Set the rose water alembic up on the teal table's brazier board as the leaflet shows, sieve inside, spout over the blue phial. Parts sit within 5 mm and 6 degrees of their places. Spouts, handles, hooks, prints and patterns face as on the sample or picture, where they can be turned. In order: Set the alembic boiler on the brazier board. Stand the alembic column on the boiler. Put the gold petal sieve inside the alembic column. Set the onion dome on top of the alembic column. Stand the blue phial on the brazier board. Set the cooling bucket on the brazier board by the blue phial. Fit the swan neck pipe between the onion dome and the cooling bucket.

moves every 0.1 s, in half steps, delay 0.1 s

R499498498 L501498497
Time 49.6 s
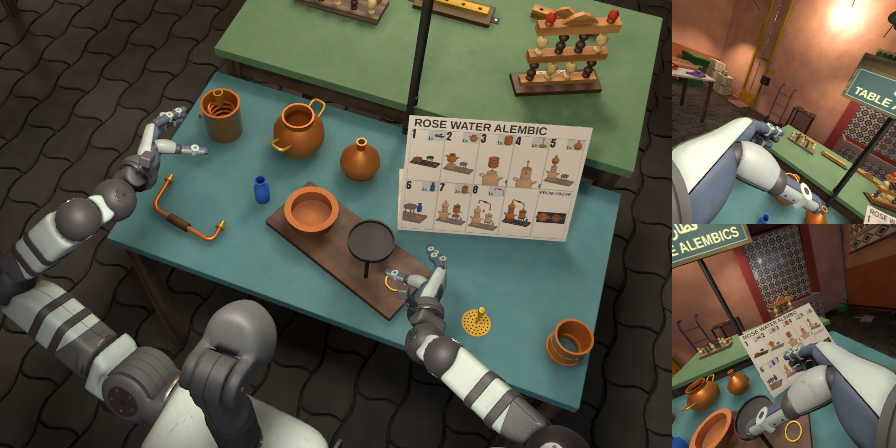C559 R537789397450538578585503553081t513490603i518589604m503590605r489590602e578748296 L436744440584525547548504412081t513510603i518411604m503411605r489410602e359767377

B502503498
B508512494
B515524488
R496502506 B522535482
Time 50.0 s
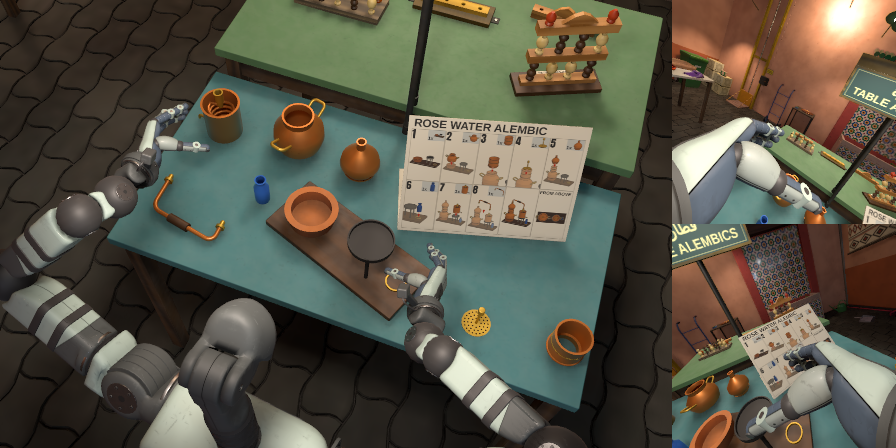C559 R537789399451537579586503552081t513490603i518589604m503590605r489590602e577748297 L437743443585525546547505412081t513510603i518411604m503411605r489410602e359767380

B528543478
B531548476
B532550474
B531549475
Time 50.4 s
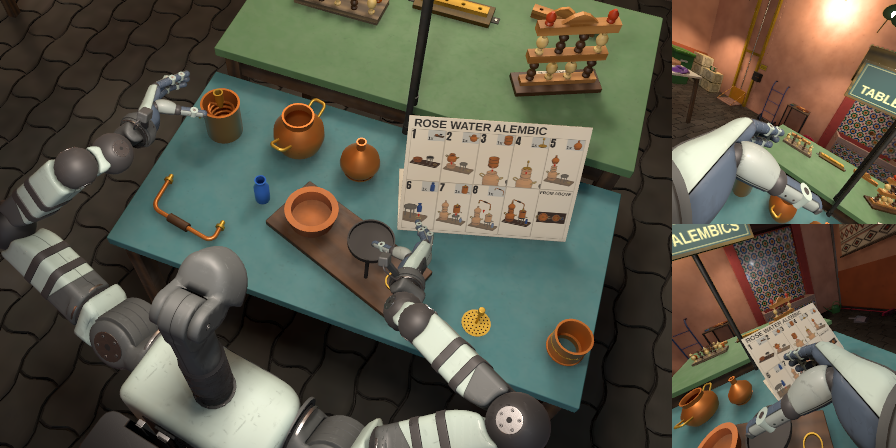C559 R532789414457538582589503546081t513490603i518589604m503590605r489590602e566748308 L434744466588526540541504409081t513510603i518411604m503411605r489410602e353767405

B529544477
B524537481
B518528485
B510516491
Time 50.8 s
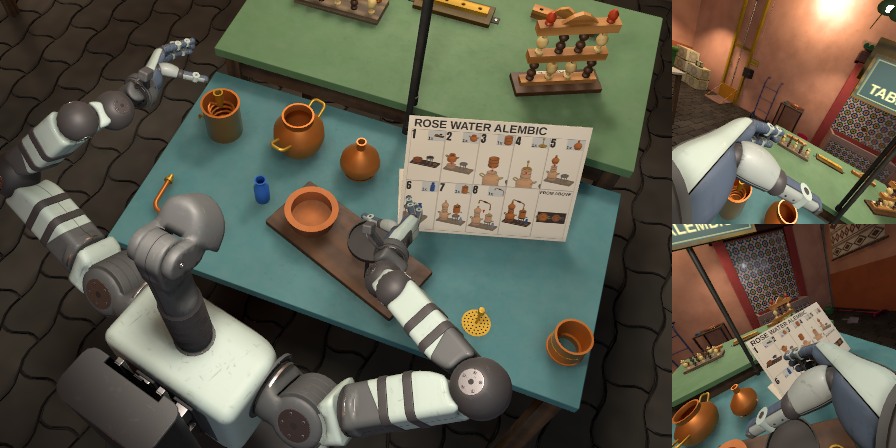C559 R528789429462538584592503540081t513490603i518589604m503590605r489590602e554748320 L434744486590525534534504406081t513510603i518411604m503411605r489410602e349767432

hold
hold
hold
hold
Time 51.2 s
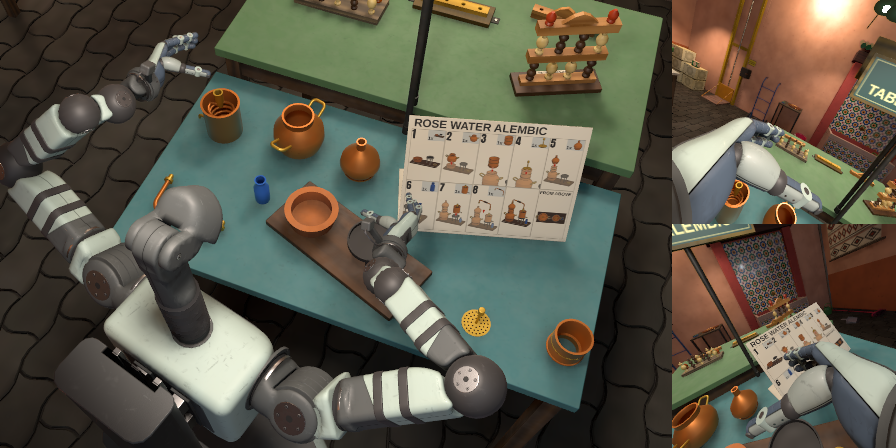C559 R528789429463538585592503539081t513490603i518589604m503590605r489590602e552749322 L435743487591525533533505406081t513510603i518411604m503411605r489410602e349767438

hold
hold
hold
hold
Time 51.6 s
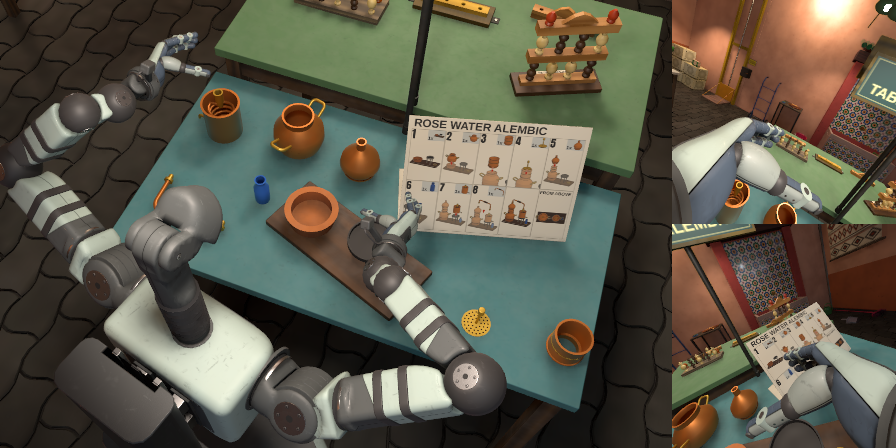C559 R528789430463538585592503539081t513490603i518589604m503590605r489590602e552748323 L435744488591526533533504406081t513510603i518411604m503411605r489410602e349767438

Li500499500
Lt500504499i500495498m500498499r500499500
Lt499511494i500489494m500491495r500495497
Lt500517490i500483490m500486492r500488493
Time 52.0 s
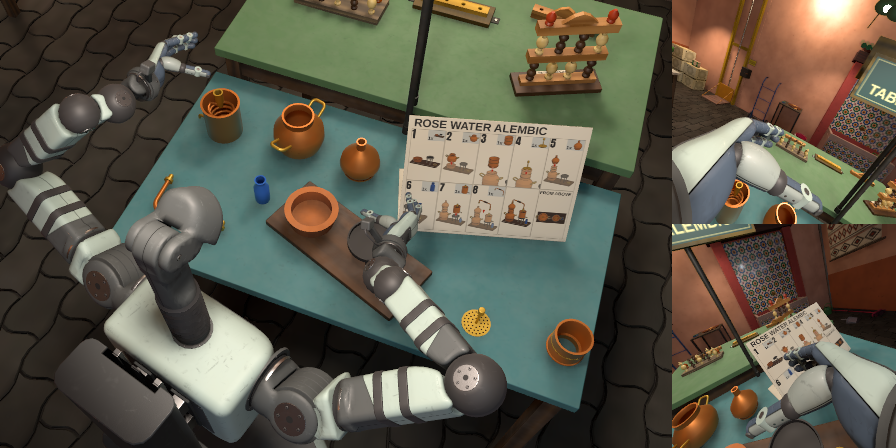C559 R528789430463538585592503539081t513490603i518589604m503590605r489590602e552748323 L435744488591525533533504406081t513512603i518409603m503409605r489409602e349767438

Lt500516489i500484488m500485490r500485490
Lt500511491i500488491r500485489
Lt501506494i500493493m500491493
Lt500503497r500494495
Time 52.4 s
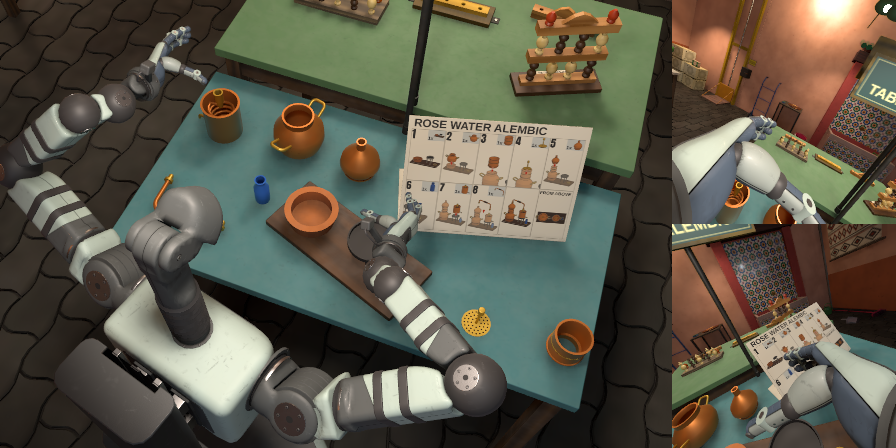C559 R528789430463538585592503539081t513490603i518589604m503590605r489590602e552748323 L435744488591525533533504406081t512530591i518392593m503394595r489393591e349767438

Lm500497497
L502502499t500498501i500507504m500504503r500503503
L507512503499500503500t500494505i500509507m500509507r500508506
L513526511499498505500t500491507i500509506m500511508r500511508
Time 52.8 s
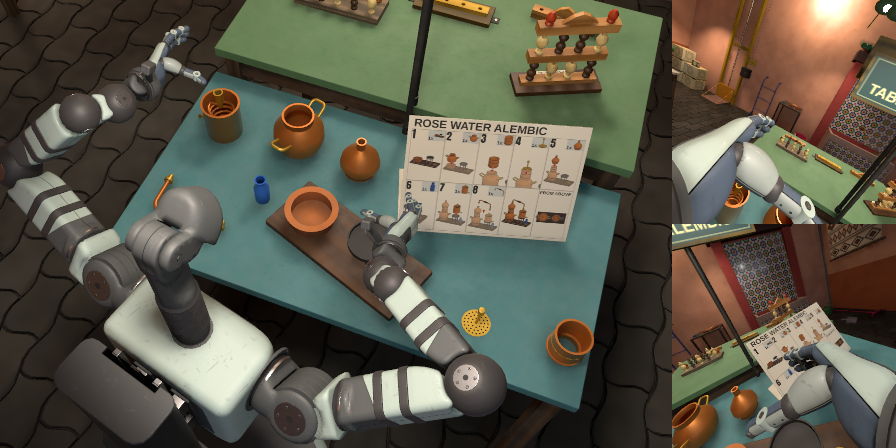C559 R528789430463538585592503539081t513490603i518589604m503590605r489590602e552748323 L435744488591526533533504406081t513530590i518393593m503392593r489391590e349767438

L525542518498498508500t500490508m500505504r500506504
L533558524498498513500i500505503m500505503r500505503
L540572532496496516500t500498502m500501500r500503502
L547580535493494520500t500507494i500499499m500501500r500500501
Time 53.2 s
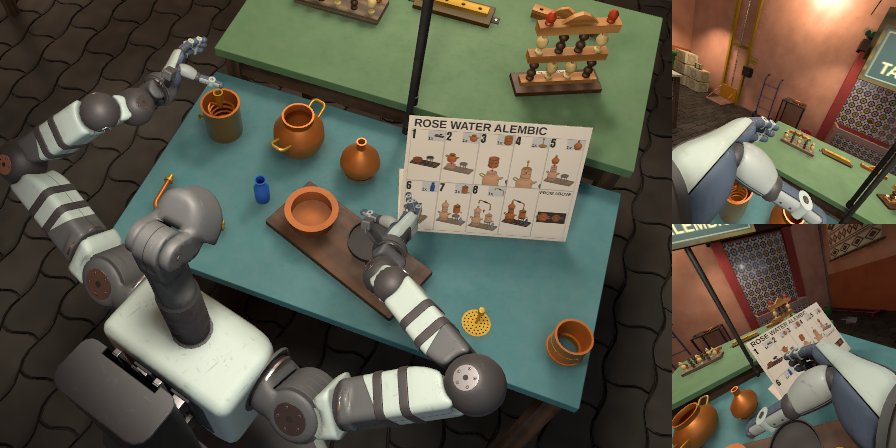C559 R528789430463538585592503539081t513490603i518589604m503590605r489590602e552748323 L441756494588534534535505406081t513520598i518401598m503400599r489400596e351767440

L548584537493494523500t500504497i500501501m500501501r500501501
L547584535494494525500t500498501
L547582535494494525500t500497502
L548582537492494526500t500496502
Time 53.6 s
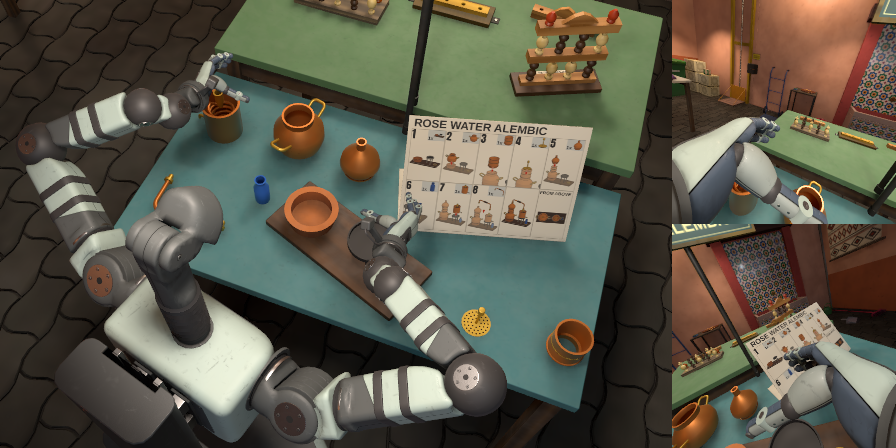C559 R528789430463538585592503539081t513490603i518589604m503590605r489590602e552748323 L451775502578551536538507408081t513522597i518402599m503401600r489401597e360763446

L548582537492494526500t500490503i500506502m500504501e577488536
L548584537492494526500t500501499i500499500m500501500e583496534
L548584537492494526500t500501500i500498499m500499499e587498529
L547582535491494524500t501503500i500497499m500498500e591500525
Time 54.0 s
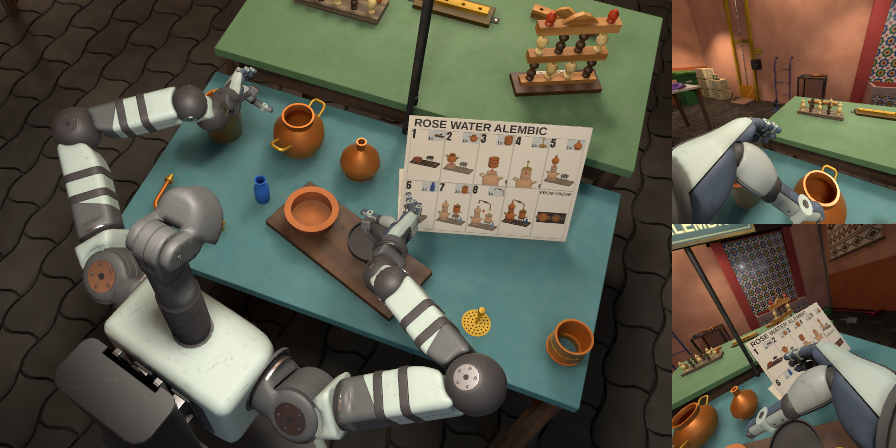C559 R528789430463538585592503539081t513490603i518589604m503590605r489590602e552748323 L462795511565568535540509409081t513518599i518404600m503403601r489401597e376760453

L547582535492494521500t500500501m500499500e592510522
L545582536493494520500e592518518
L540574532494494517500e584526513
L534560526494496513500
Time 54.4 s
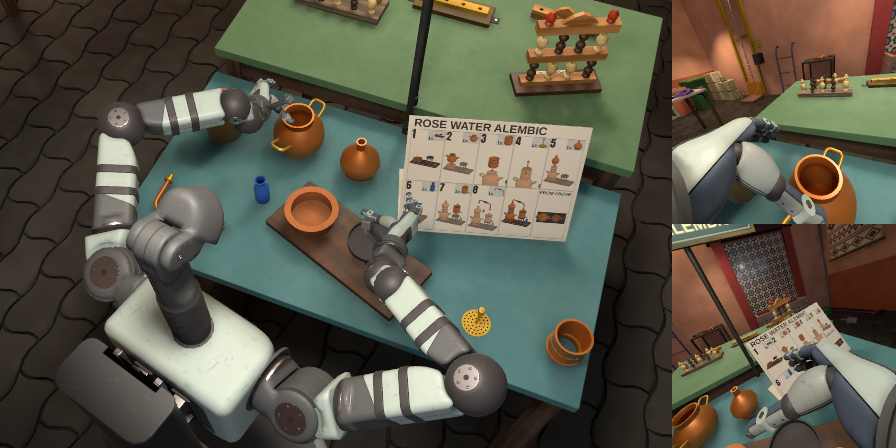C559 R528789430463538585592503539081t513490603i518589604m503590605r489590602e552748323 L472814519551579533543510410081t513519599i518402599m503402600r489401597e396762458

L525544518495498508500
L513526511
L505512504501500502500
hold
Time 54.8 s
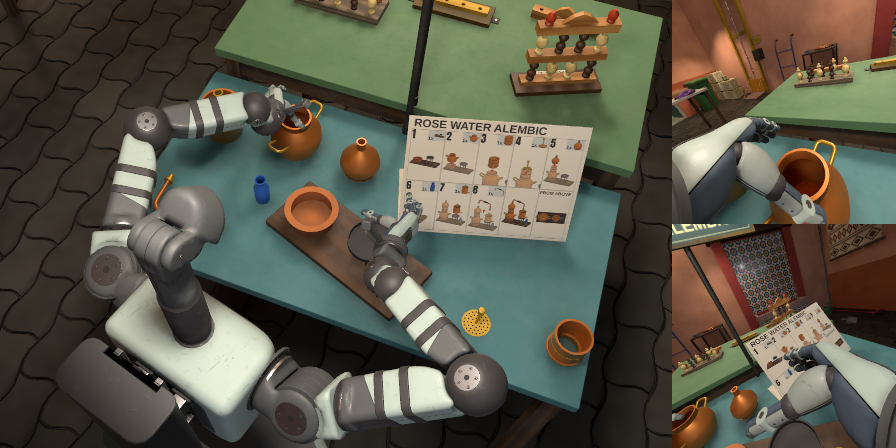C559 R528789430463538585592503539081t513490603i518589604m503590605r489590602e552748323 L476823523546583532544510411081t513519599i518402599m503402600r489401597e408766459

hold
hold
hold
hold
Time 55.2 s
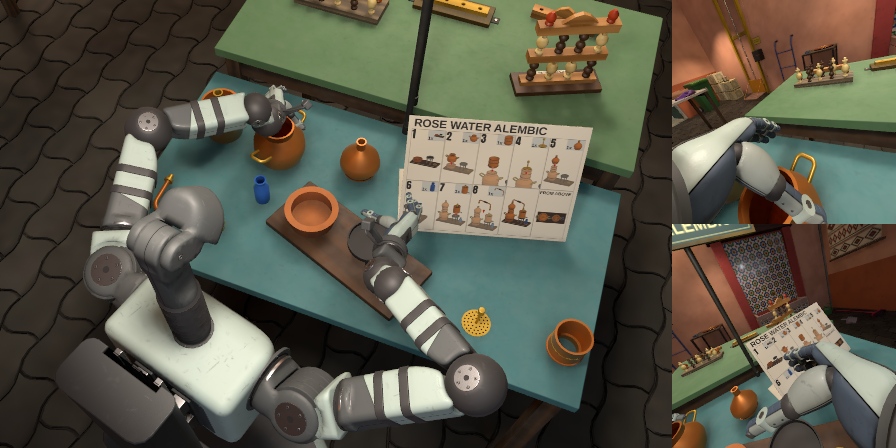C559 R528789430463538585592503539081t513490603i518589604m503590605r489590602e552748323 L476823523546583532543510410081t513519599i518402599m503402600r489401597e408767459

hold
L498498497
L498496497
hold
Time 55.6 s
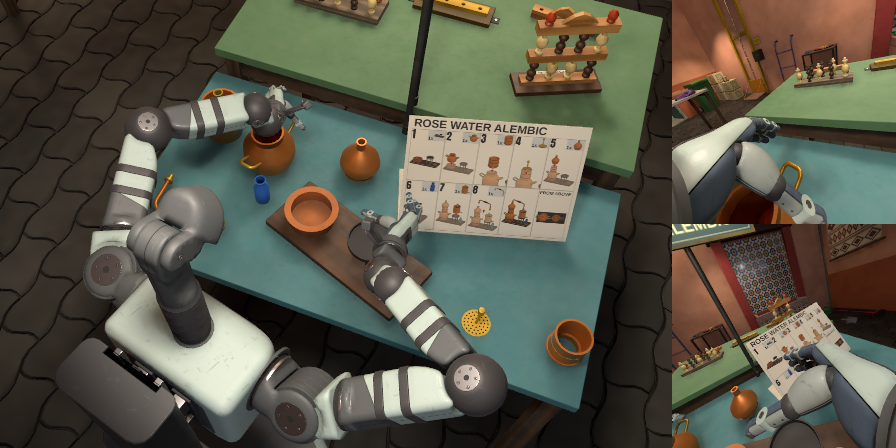C559 R528789430463538585592503539081t513490603i518589604m503590605r489590602e552748323 L476823523546583532543510410081t513519599i518402599m503402600r489401597e408766459

hold
L488498491
L474496483500504500500
L456490473500508500500
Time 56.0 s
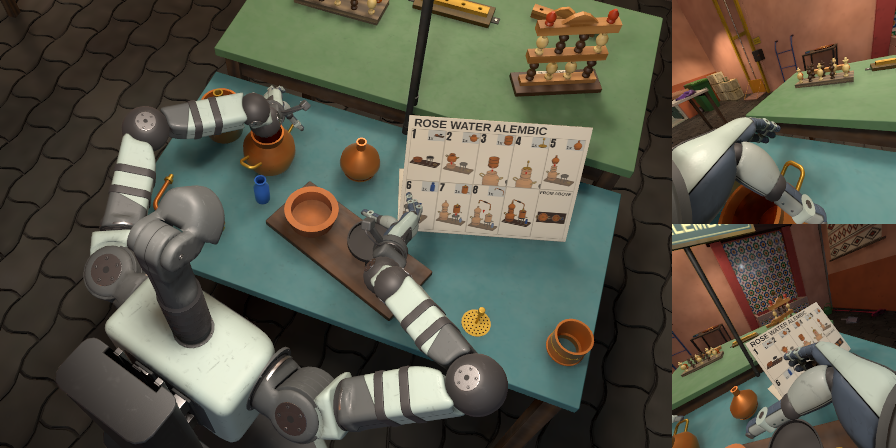C559 R528789430463538585592503539081t513490603i518589604m503590605r489590602e552748323 L475823522546583532543511410081t513519599i518402599m503402600r489401597e407766459

L443488462500512500500
L437490456500514500500
L438494458500514500500
L456504468
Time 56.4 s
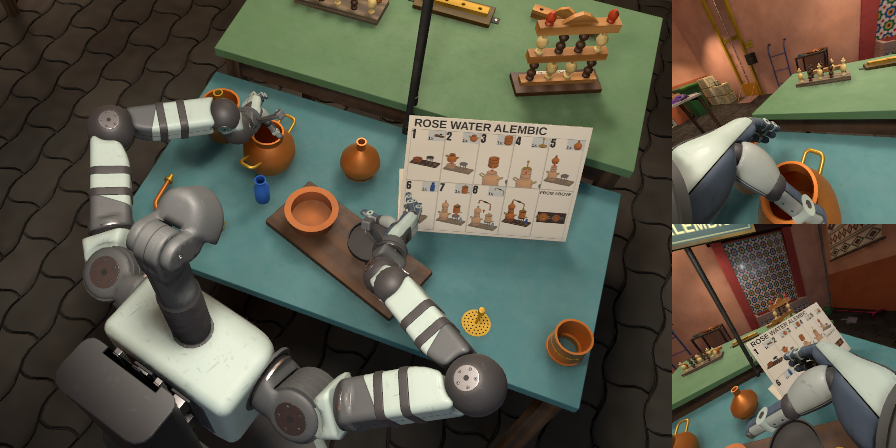C559 R528789429463538585592503539081t513490603i518589604m503590605r489590602e552748323 L462821514548583528535511407081t513519599i518402599m503402600r489401597e391764458

L474512480498506501500
L488508491
L494502494
hold
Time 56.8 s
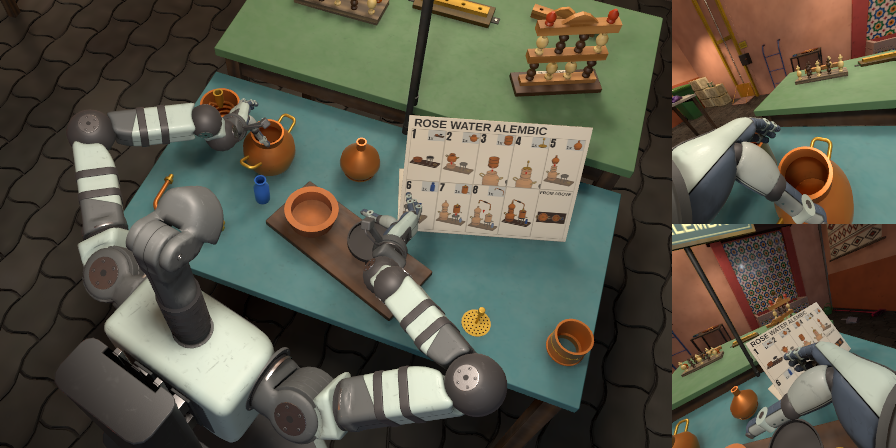C559 R528789430463538585592503539081t513490603i518589604m503590605r489590602e552748323 L457823510549583525531510405081t513519599i518402599m503402600r489401597e381766457

hold
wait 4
L502500499
hold
hold
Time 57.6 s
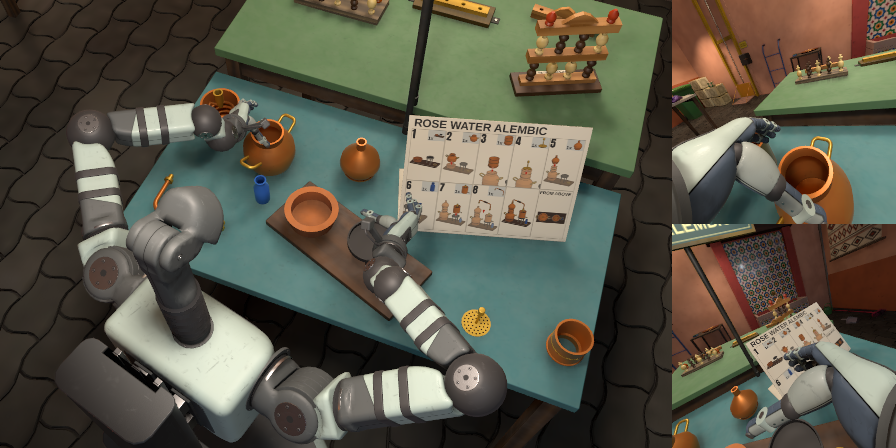C559 R528789430463538585592503539081t513490603i518589604m503590605r489590602e552748323 L457823510549583525531510405081t513519599i518402599m503402600r489401597e381766457

hold
L502506499
L505516501
L510524506
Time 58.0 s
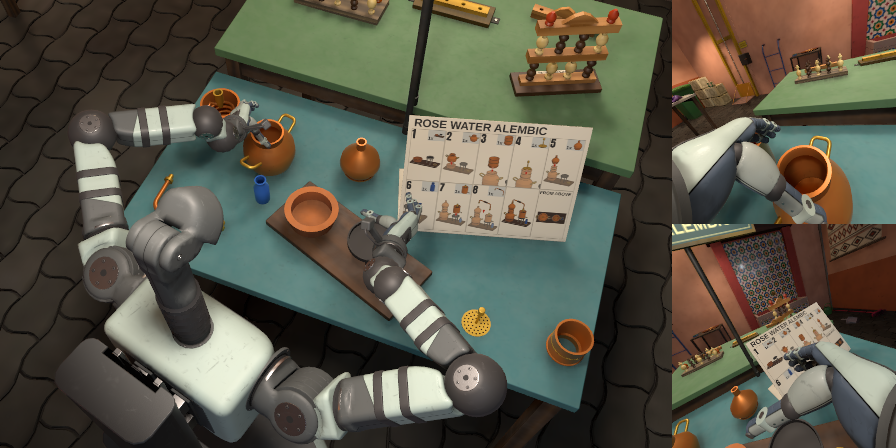C559 R528789430463538585592503539081t513490603i518589604m503590605r489590602e552748323 L458824510549583525531510405081t513519599i518402599m503402600r489401597e381766457

L514530508
L516534507e517522509
L515534505
L512526505
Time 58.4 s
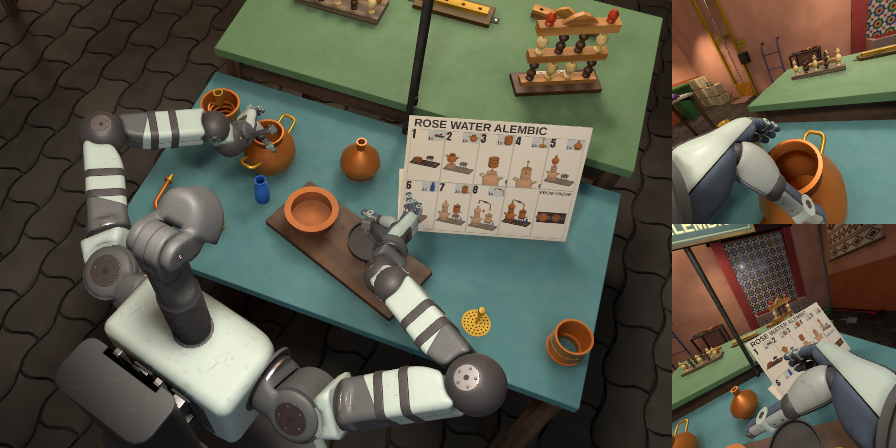C559 R528789430463538585592503539081t513490603i518589604m503590605r489590602e552748323 L461831512549583525531510405081t513519599i518402599m503402600r489401597e385769459

L508518502
L504508500
hold
L499498498499500498500
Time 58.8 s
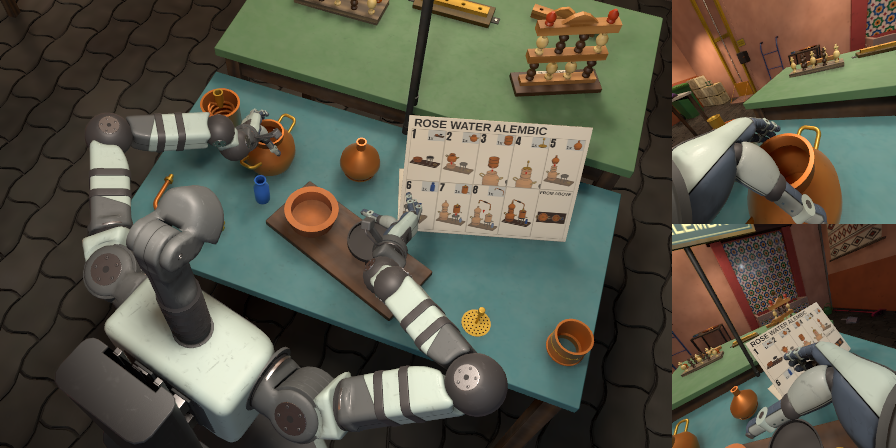C559 R528789430463538585592503539081t513490603i518589604m503590605r489590602e552748323 L463835513549583525531510405081t513519599i518402599m503402600r489401597e387771460

hold
hold
Lt496502499i500507504m500509505r500507505
Lt495495502i500517506m500516504r500517505
Lt497486505i501517505m500517503r499518505
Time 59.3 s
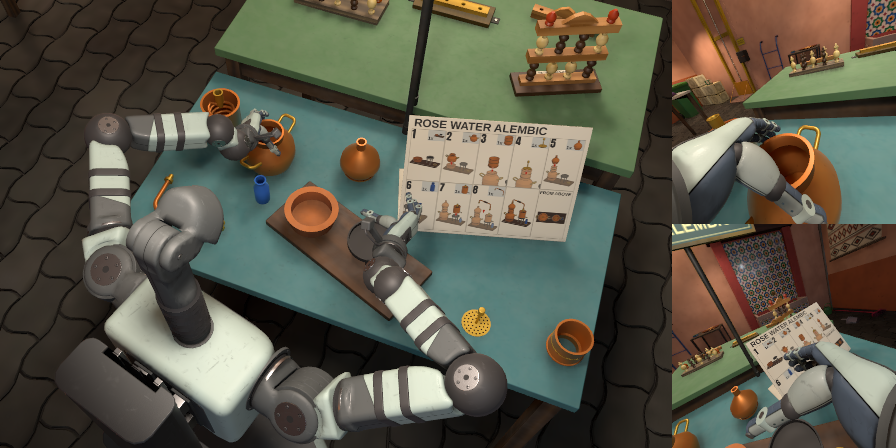C559 R528789430463538585592503539081t513490603i518589604m503590605r489590602e552748323 L463835513550583524531509405081t512520599i518403600m503403601r489402598e387771459

Lt500480506i501518504m499517502r499518503
Lt503475506i500503502m500498501r499513501
Lt503473503i499507500m500507500r501509499
Lt503466503i499513501m501514500r501518500
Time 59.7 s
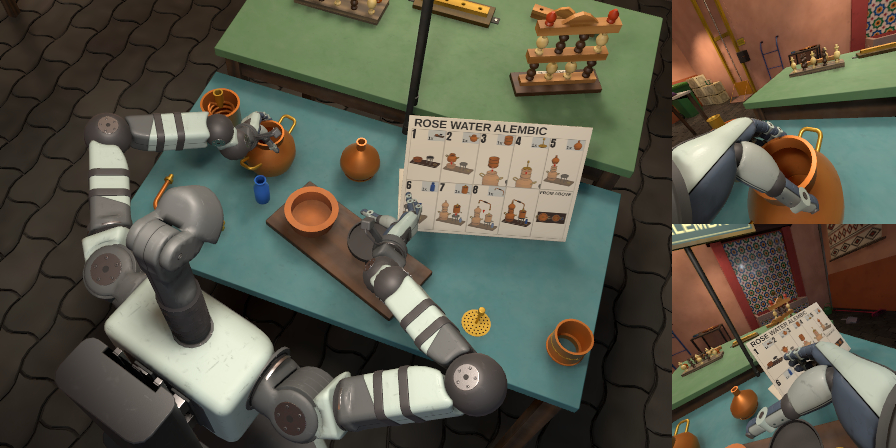C559 R528789430463538585592503539081t513490603i518589604m503590605r489590602e552748323 L463835513550583525531509405077t510508603i519418606m503418606r489420603e387771459

Lt503461500r500518500
Lt502461499
L497502499500500500500m500514500
Lt498462499i500515502r502517500
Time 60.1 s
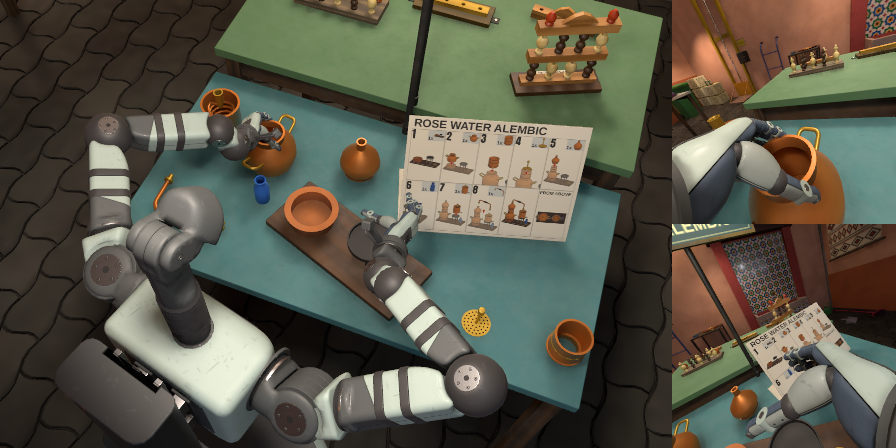C559 R528789429463538585592503539081t513490603i518589604m503590605r489590602e552748323 L463834513550583525531510405074t516503605i518417605m503417606r487420603e387771459

Lt496463499
L498502501t495464499
L498496501
L497488499
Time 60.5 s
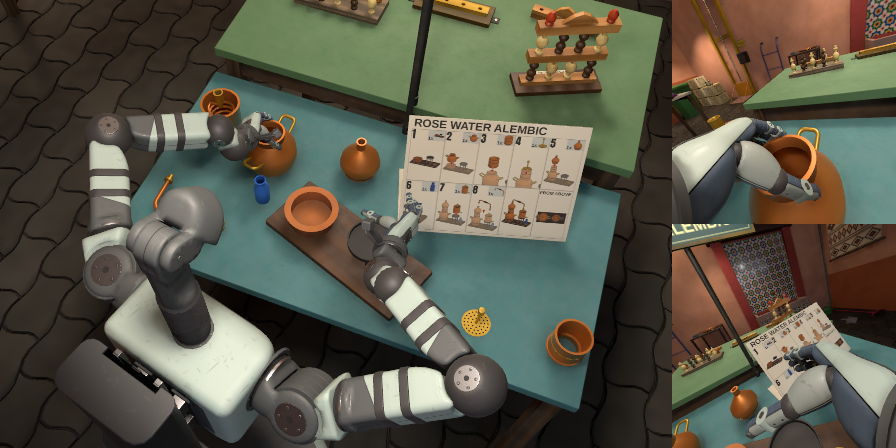C559 R528789429463538585592503539081t513490603i518589604m503590605r489590602e552748323 L463834513550583525531510405073t516502605i519417605m502417606r487420603e387771459

L497480499
L499472498
L501468497
L500470496
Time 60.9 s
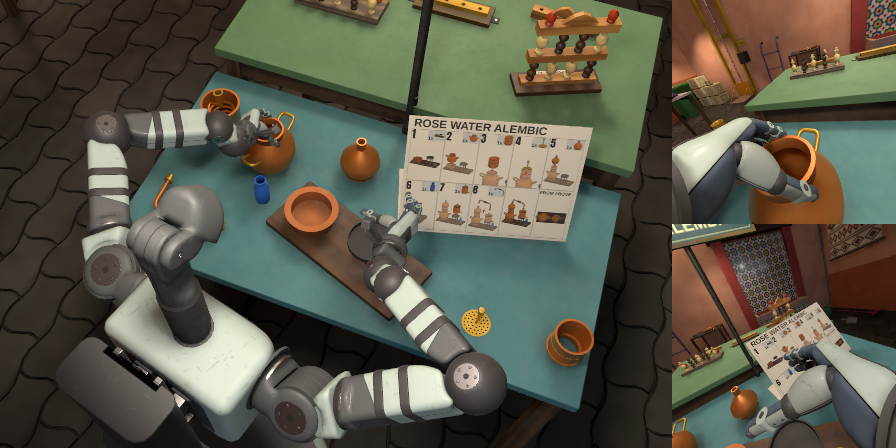C559 R528789430463538585592503539081t513490603i518589604m503590605r489590602e552748323 L463831513550583525531510405072t514502605i519417605m502417606r487420603e387770459

L498472497
L499476498
hold
hold
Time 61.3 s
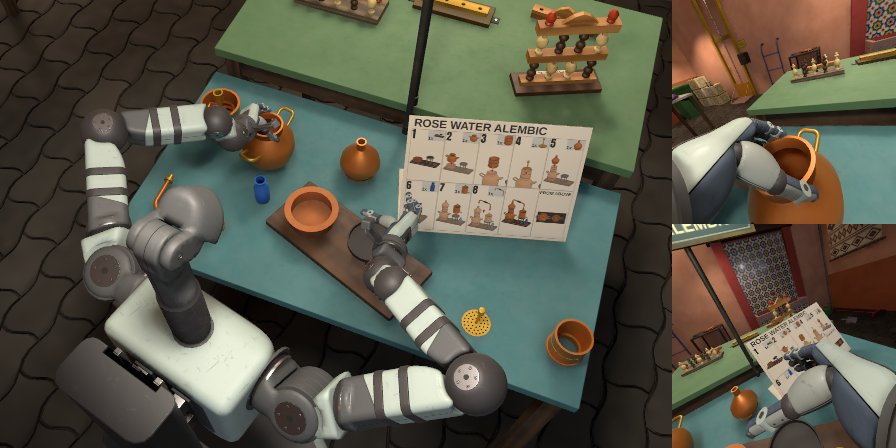C559 R528789430463538585592503539081t513490603i518589604m503590605r489590602e552748323 L463826513550583525531510405072t514502605i519417605m502417606r487420603e386768459

hold
L505490497500504500500
L511486496500508500500
L519480493500512500500
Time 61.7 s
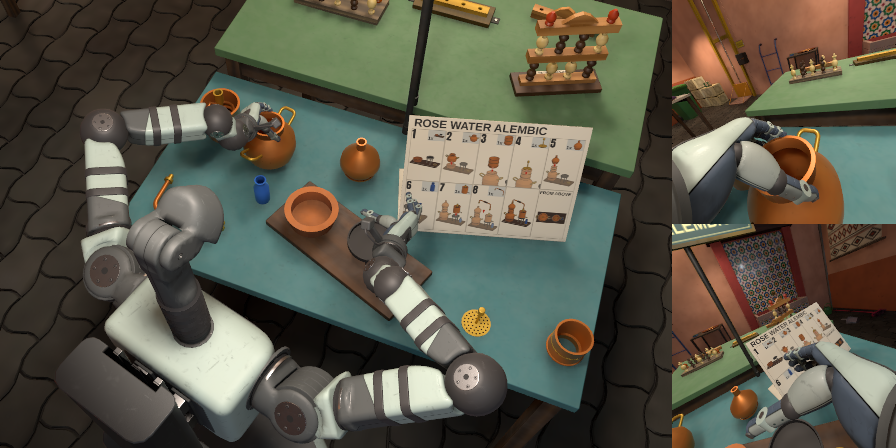C559 R528789430463538585592503539081t513490603i518589604m503590605r489590602e552748323 L464826513550583524529509405072t514502605i519417605m502417606r487420603e386767458

L525476492501516502500
L532472491503522501500
L535472488500526500500
L536472486500528500500
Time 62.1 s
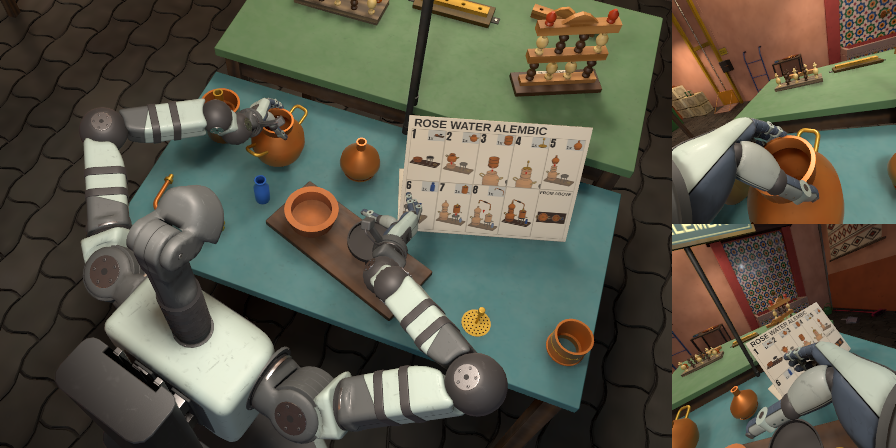C559 R528789430463538585592503539081t513490603i518589604m503590605r489590602e552748323 L470821511553583517515510402072t514502605i519417605m502417606r487420603e387766458

L536472483502532499500
L534474482500532500500
L531478482500530500500
L531480477502532499500
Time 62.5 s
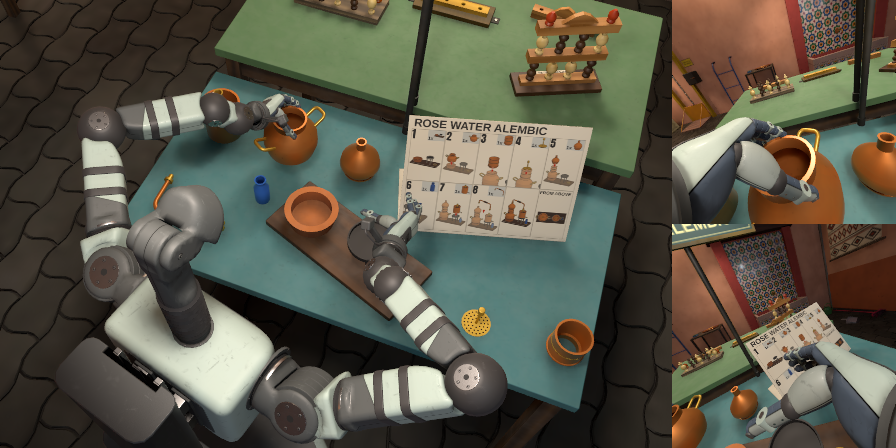C559 R528789430463538585592503539081t513490603i518589604m503590605r489590602e552748323 L479816508555583504492510401072t514502605i519417605m502417606r487420603e386765458

L528480476502532499500
L525482476500530500500
L526484473500530500500e507508503
L525486471500532500500e507508503
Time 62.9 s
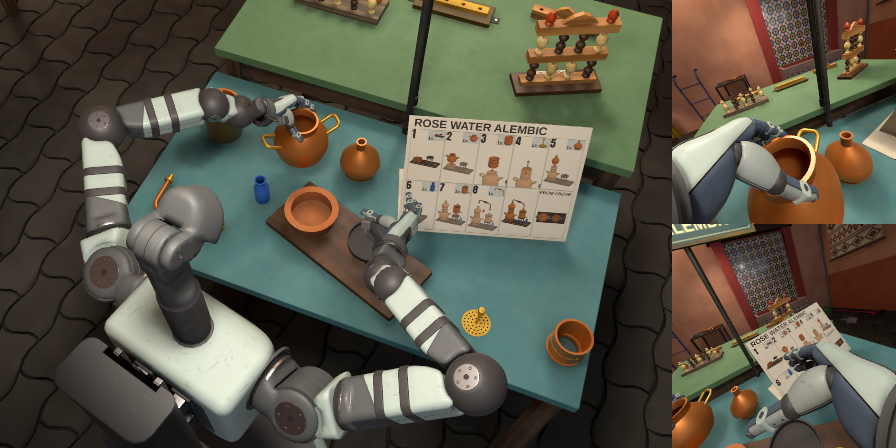C559 R528789430463538585592503539081t513490603i518589604m503590605r489590602e552748323 L485813503555583491468510406072t514502605i519417605m502417606r487420603e386764458

L520488472500532500500
L519488470500530500500
L518490468500530500500
L517492466502532499500
